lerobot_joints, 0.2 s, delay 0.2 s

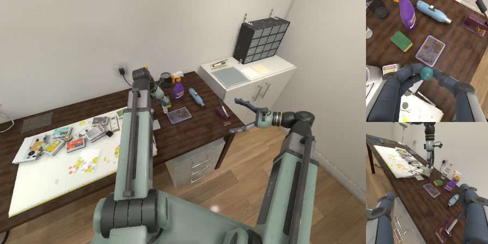R joints 13 93 61 71 -98 -25, 541 -48 280, 9 94 -32, 91 5 41, 126, tips 0 -75 146, 12 74 147, -12 74 147. L joints 25 101 65 17 -82 49, 583 337 210, 41 -13 -90, -29 -96 1, 18, tips 0 19 145, 12 -16 146, -12 -17 147. Torso joints 586. Camera 32 26 791, 60 21 -78, 34 -94 0
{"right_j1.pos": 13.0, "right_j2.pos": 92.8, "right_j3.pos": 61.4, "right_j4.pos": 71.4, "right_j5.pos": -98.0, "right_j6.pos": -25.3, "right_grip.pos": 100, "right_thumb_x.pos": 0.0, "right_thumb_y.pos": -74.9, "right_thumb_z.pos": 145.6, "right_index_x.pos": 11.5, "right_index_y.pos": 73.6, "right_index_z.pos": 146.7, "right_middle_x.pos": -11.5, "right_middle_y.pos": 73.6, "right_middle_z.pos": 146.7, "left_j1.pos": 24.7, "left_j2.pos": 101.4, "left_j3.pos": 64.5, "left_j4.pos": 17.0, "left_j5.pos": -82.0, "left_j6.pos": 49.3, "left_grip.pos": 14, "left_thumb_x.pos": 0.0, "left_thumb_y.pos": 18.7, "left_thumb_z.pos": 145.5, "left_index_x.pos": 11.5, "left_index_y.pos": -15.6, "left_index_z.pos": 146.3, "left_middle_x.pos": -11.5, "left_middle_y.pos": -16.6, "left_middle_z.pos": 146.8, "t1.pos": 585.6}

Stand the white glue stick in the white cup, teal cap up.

{"right_j1.pos": 13.0, "right_j2.pos": 92.8, "right_j3.pos": 61.4, "right_j4.pos": 71.4, "right_j5.pos": -98.0, "right_j6.pos": -25.3, "right_grip.pos": 100, "right_thumb_x.pos": 0.0, "right_thumb_y.pos": -74.9, "right_thumb_z.pos": 145.6, "right_index_x.pos": 11.5, "right_index_y.pos": 73.6, "right_index_z.pos": 146.8, "right_middle_x.pos": -11.5, "right_middle_y.pos": 73.6, "right_middle_z.pos": 146.8, "left_j1.pos": 31.3, "left_j2.pos": 99.9, "left_j3.pos": 112.2, "left_j4.pos": 12.3, "left_j5.pos": -77.6, "left_j6.pos": 60.7, "left_grip.pos": 2, "left_thumb_x.pos": 0.0, "left_thumb_y.pos": 13.3, "left_thumb_z.pos": 143.8, "left_index_x.pos": 11.5, "left_index_y.pos": -12.3, "left_index_z.pos": 145.2, "left_middle_x.pos": -11.5, "left_middle_y.pos": -13.0, "left_middle_z.pos": 145.4, "t1.pos": 585.6}
